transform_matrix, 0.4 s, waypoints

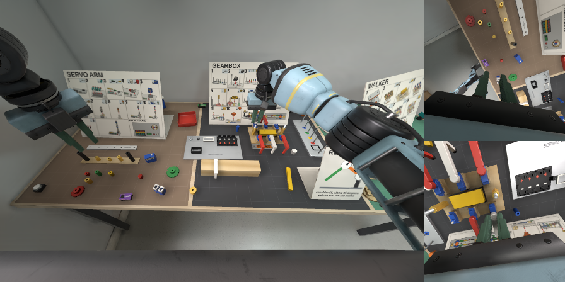R 678 -199 889, 0 0 -100, 1 100 0, 13. L 431 327 1026, 0 -1 -100, 80 -60 1, 24. Base. Head 0 49. Camera 193 0 1305, 66 0 -76, 0 -100 0
right matrix: -1.000 0.011 0.003 0.678 0.011 1.000 -0.001 -0.199 -0.003 -0.001 -1.000 0.889; gripper: 0.013
left matrix: 0.604 0.797 0.004 0.431 0.797 -0.604 -0.008 0.327 -0.004 0.008 -1.000 1.026; gripper: 0.024
base: 0.000 0.000 0.000
head: -0.002 0.856

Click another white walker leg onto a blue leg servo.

right matrix: -1.000 0.017 0.004 0.676 0.017 1.000 -0.001 -0.199 -0.004 -0.001 -1.000 0.885; gripper: 0.006
left matrix: 0.603 0.798 0.009 0.432 0.798 -0.603 0.001 0.327 0.006 0.006 -1.000 1.025; gripper: 0.025
head: -0.008 0.856
